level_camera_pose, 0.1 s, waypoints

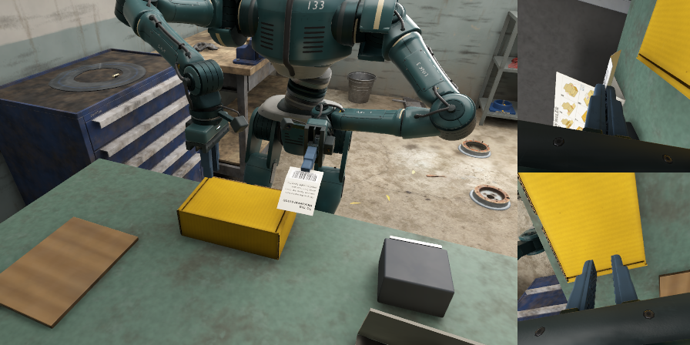R -109 430 675, -1 100 -1, -35 -1 -94, 20. L 105 427 670, -32 17 -93, 6 99 16, 0. Base. Camera 592, 0 55 84, 100 0 0
R473607419499600499465499406020 L526607418468517407506599516000 B500500500

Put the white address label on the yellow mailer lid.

L497609427468516407506599515000
